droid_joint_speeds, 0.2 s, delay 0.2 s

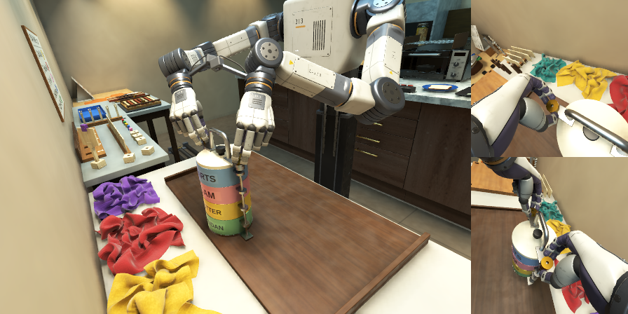R joints 76 18 -76 62 91 -56 -3, 667 14 250, -20 20 -96, 71 71 0, 28, tips 15 26 124, 24 69 126, 6 68 125, -10 40 65, -21 39 59. L joints 49 18 -36 87 8 -95 78, 690 179 251, 20 -20 -96, -70 -71 0, 23, tips 14 -28 124, 23 -67 126, 6 -66 124, -9 -40 57, -22 -40 53. Torso joints 800. Base. Camera 1019 556 488, -58 -69 -43, -73 68 -10

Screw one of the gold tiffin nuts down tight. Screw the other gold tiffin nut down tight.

[0.00, 0.00, 0.01, 0.00, 0.01, -0.01, -0.02, 0.78, 0.000, 0.022, 0.001, 0.000, -0.037, 0.000, 0.005, -0.028, 0.000, 0.000, 0.000, 0.000, 0.000, 0.000, 0.000, 0.02, 0.00, -0.01, -0.01, 0.01, -0.01, -0.04, 0.78, 0.004, -0.009, 0.005, 0.001, 0.033, 0.000, 0.005, 0.008, 0.007, -0.001, 0.004, 0.046, 0.000, 0.006, 0.036, 0.000, 0.000, 0.000, 0.00]
